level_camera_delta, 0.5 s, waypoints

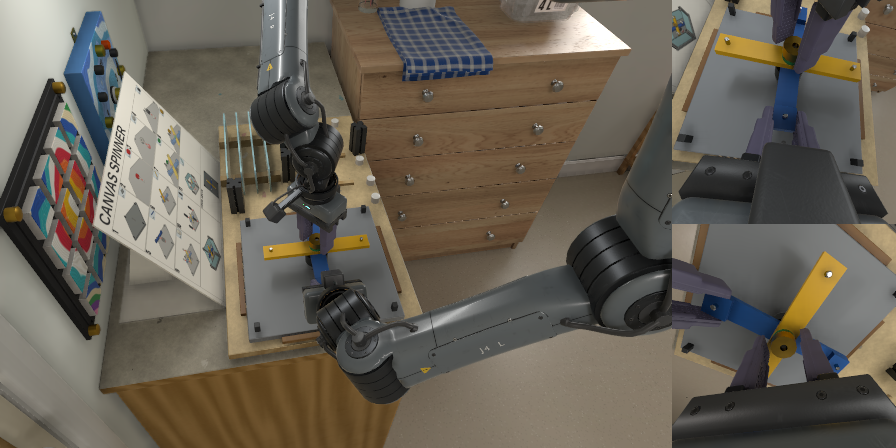R -10 661 554, 0 100 1, -78 0 62, 40. L 9 684 463, -14 68 72, 98 0 19, 27. Base. Camera 1572, 3 74 67, 100 -4 0

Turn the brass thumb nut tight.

R500500500500381499500 L501500500501500500473 B500500500
